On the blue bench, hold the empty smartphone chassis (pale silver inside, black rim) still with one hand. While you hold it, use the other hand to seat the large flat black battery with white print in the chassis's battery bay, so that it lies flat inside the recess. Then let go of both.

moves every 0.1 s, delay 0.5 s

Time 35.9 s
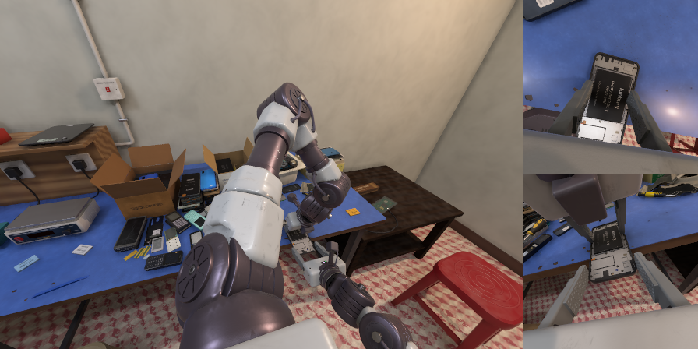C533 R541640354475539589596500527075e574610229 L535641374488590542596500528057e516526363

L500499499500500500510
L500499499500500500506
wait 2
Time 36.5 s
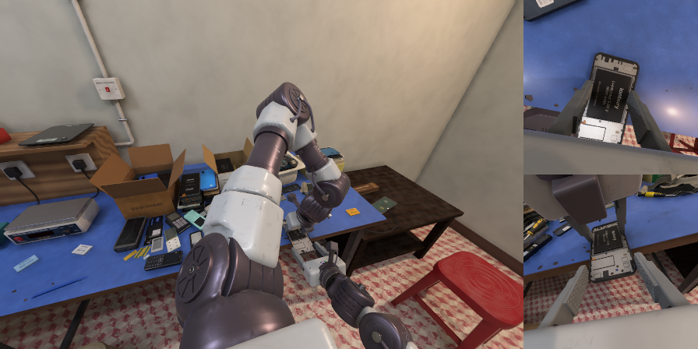C533 R541640354475539589596500527075e574610229 L535641374488590542596500528058e516526363

L499495499500500499525
L499492498
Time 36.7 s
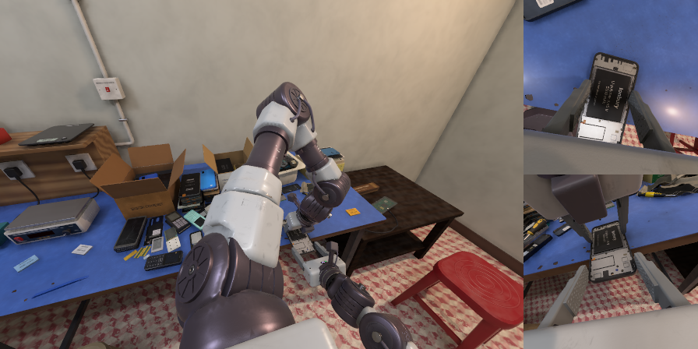C533 R541640354475539589596500527075e574610229 L535641374488590542596500528062e516526363

L500489495501500500500
L501490494
L502493494
hold
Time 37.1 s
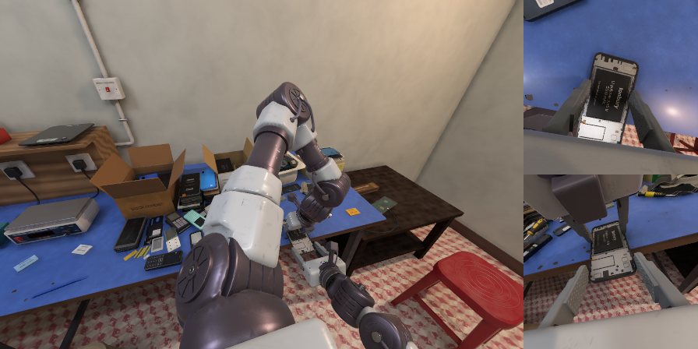C533 R541640354475539588596500528075e574610229 L535640374488590542596500528063e515526363

hold
L499499498
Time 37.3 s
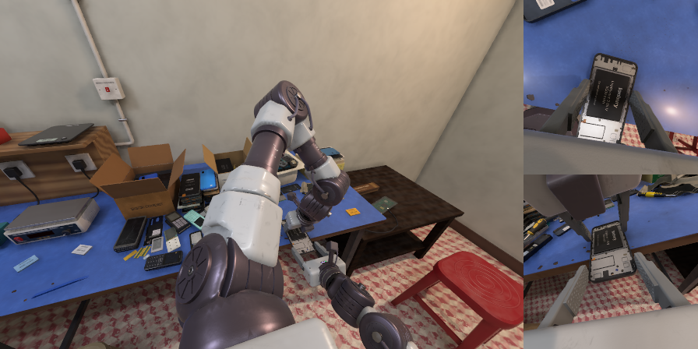C533 R541640354475539588596500528075e574610229 L535639374488590542596499528074e515524362

hold
hold
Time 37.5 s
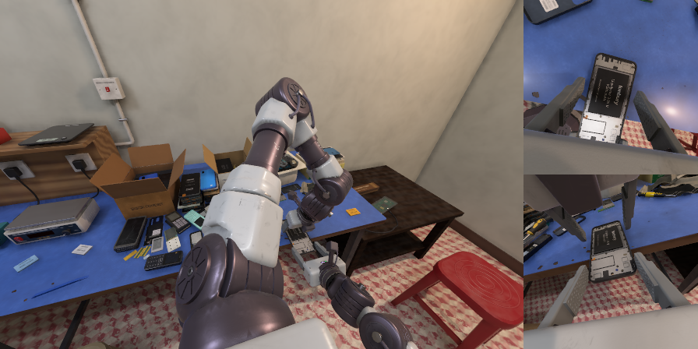C533 R541640354475539588596500527075e574610229 L535637373488590542596499528087e516523362

hold
hold
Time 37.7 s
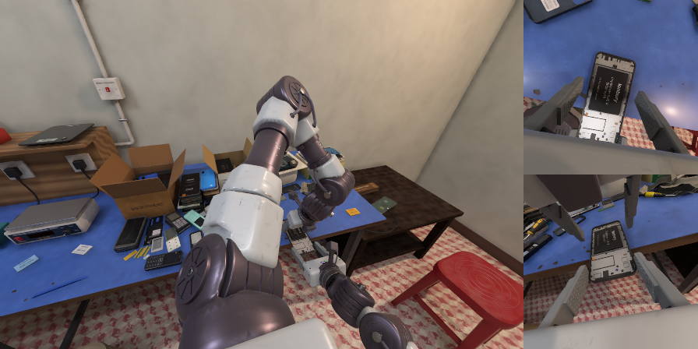C533 R541640354475539588596500528075e574610229 L536637372488590542596499528087e516523361

hold
L500499499
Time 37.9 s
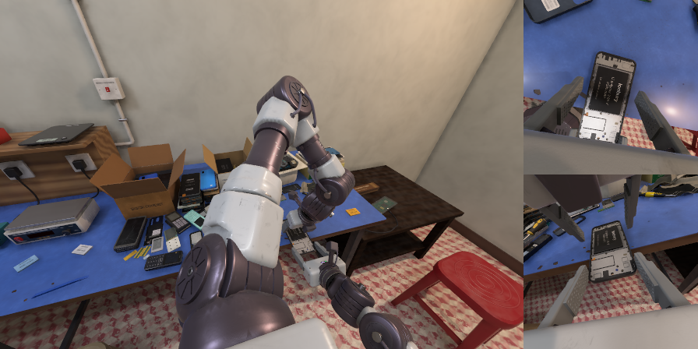C533 R541640354475539588596500527075e574610229 L536637372488590542596500528087e516523361

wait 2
L499504499
L499509499
L499510499
L500507499
L500503498
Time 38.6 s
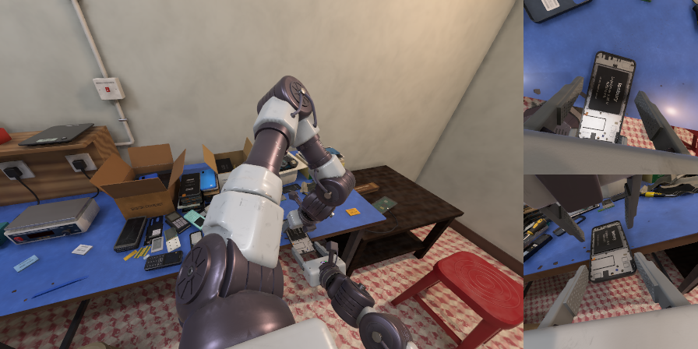C533 R541640354475539588596500527075e574610229 L536637372488590542596500528087e517523361

hold
L499499499
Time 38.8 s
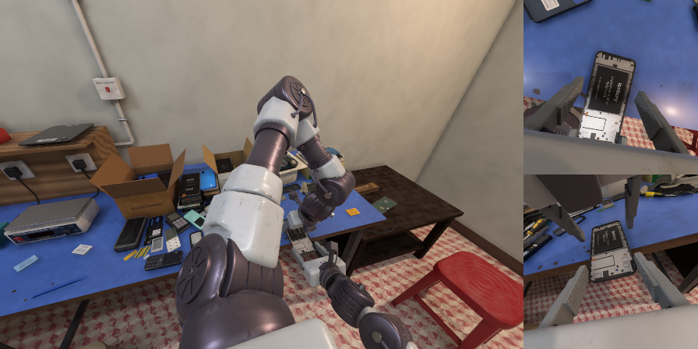C533 R541640354475539588596500527075e574610229 L536638372488590542596500528087e518524362

L499499499500500500480
hold
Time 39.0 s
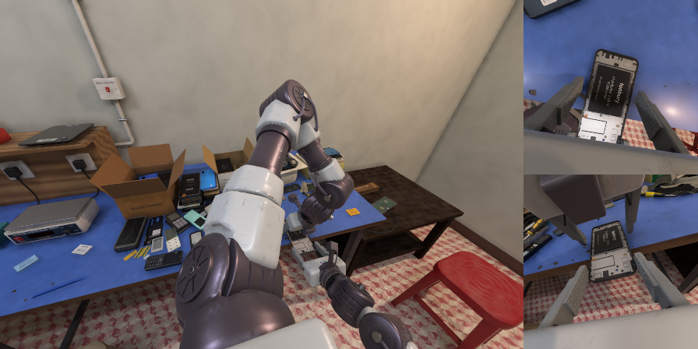C533 R541640354475539588596500528075e574610229 L536641372488590542596500528087e518526362

hold
hold
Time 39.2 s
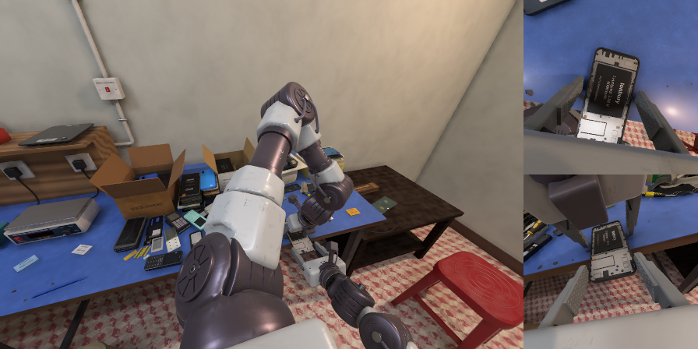C533 R541640354475539588596500528075e574610229 L536641372488590542596500528087e519526362

hold
hold
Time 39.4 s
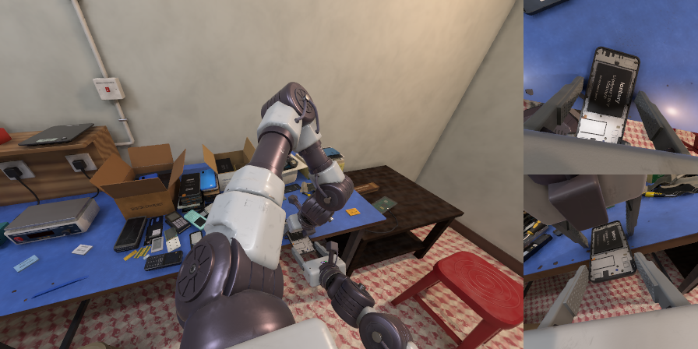C533 R541640354475539588596500527075e574610229 L536641372488590542596500528087e519526362

R500499499500500500515
hold
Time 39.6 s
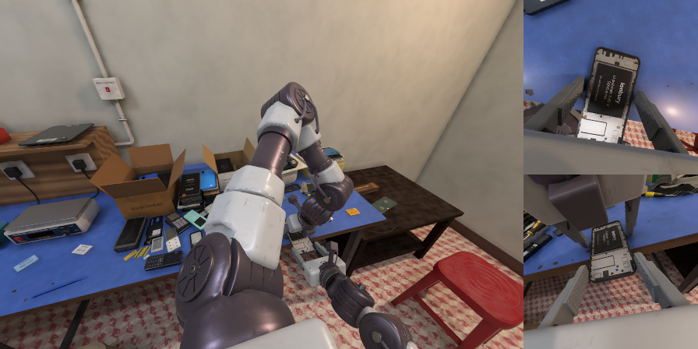C533 R541640354475539588596500528075e574610229 L536641372488590542596500528076e519526362

L499498499500500500504
hold
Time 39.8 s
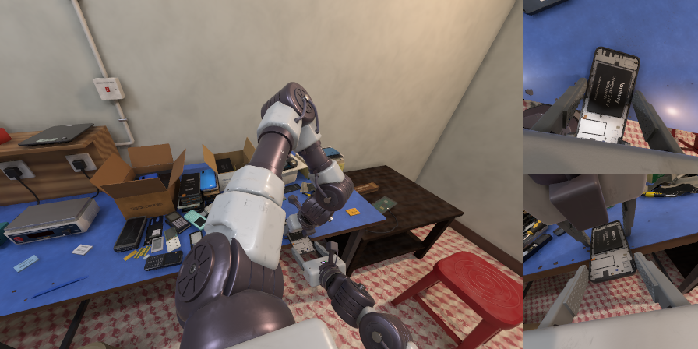C533 R541640354475539588596500528075e574610229 L536641372488590542596500528075e519526362

hold
hold
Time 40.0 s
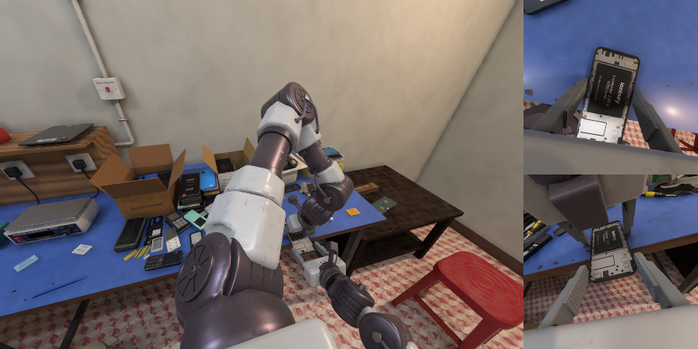C533 R541640354475539588596500528075e574610229 L536641372488590542596500528075e519526362

L500499499
hold
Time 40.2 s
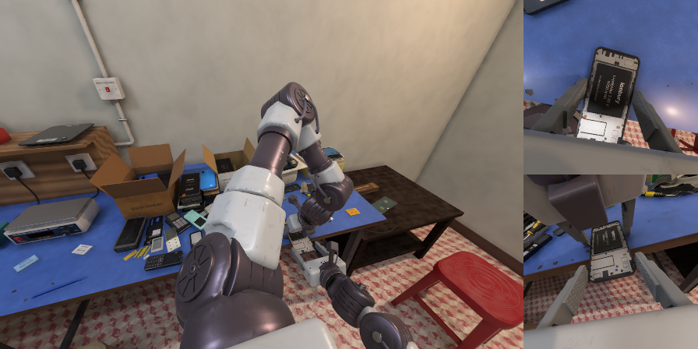C533 R541640354475539588596500528085e574610229 L536641372488590542596500528075e519526362

hold
hold
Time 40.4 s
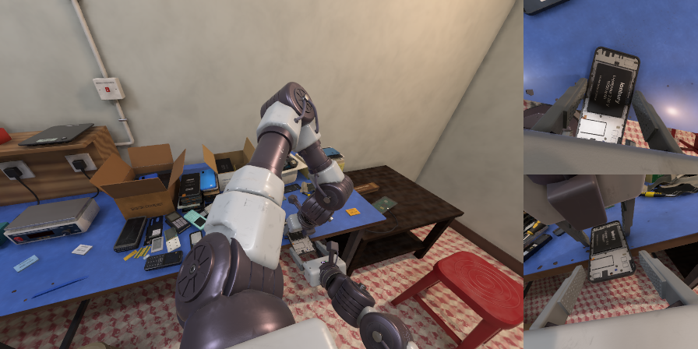C533 R541640354475539588596500528090e574610229 L536641372488590542596500528075e518526362

R503498487 L500493502
R507496473 L502487505
R512492460 L503485508500504500500
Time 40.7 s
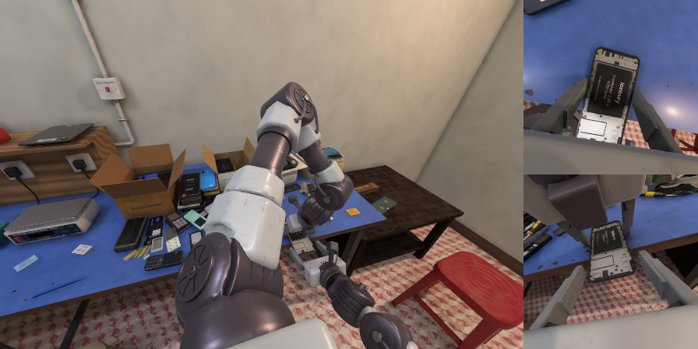C533 R541640354475539588596500528090e574610229 L536641372488590542596500528075e519526362

R514488454 L504486510500509500500
R515485453 L503490511501514500500
R515483455 L503492511501517500500
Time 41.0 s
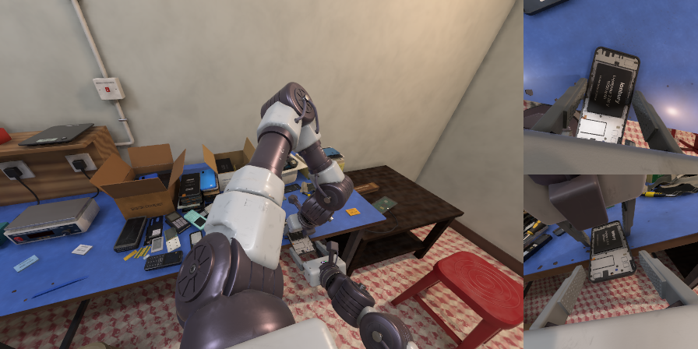C533 R541640354474539588596500528090e575610228 L536641372488590542596500528075e518525362

R514482459 L502494511500518500500
R512482466 L502494510500518500500
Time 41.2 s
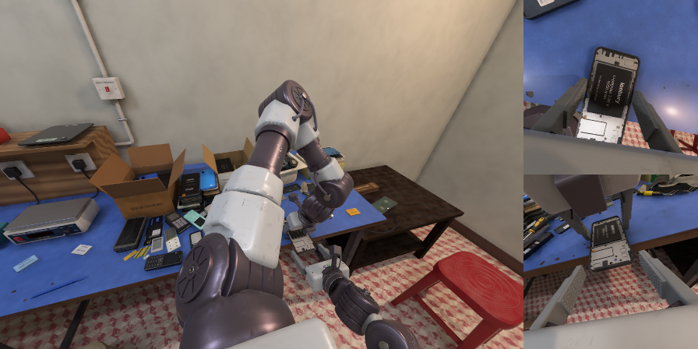C533 R544639345475539589596500527090e580612220 L537637374489590542597500526075e515524362

R509486475 L502495509501518500500
R506489482 L502495508501519500500
